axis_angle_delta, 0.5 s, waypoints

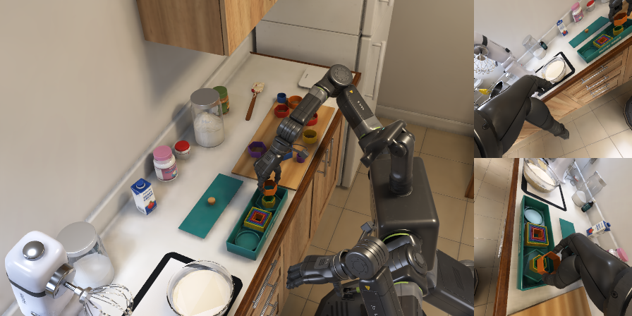R 450 -131 94, 0 -1 -100, 77 64 -1, 30, tips 15 15 125, 15 75 126, 7 46 63, -10 42 56, -22 42 51. L 302 375 283, 0 0 -100, -94 34 0, 96, tips 15 12 123, 21 -106 124, 4 -106 125, -13 -107 122, -28 -104 102. Base. Camera 372 1023 1331, 11 -72 -69, -99 -10 -6

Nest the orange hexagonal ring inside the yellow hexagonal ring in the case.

right position: 0.1 1.1 -1.4; rotation: 0.60 -0.44 0.67 0.6; gripper: 1.5; thumb: 0.1 1.6 -0.2; index: 0.2 -1.6 -0.3; middle: 0.0 0.0 0.0; ring: 0.0 0.0 0.0; little: 0.1 -0.1 0.0
left position: 0.0 -0.1 0.0; rotation: 0.91 -0.39 -0.15 0.1
base: 0.0 0.0 0.0
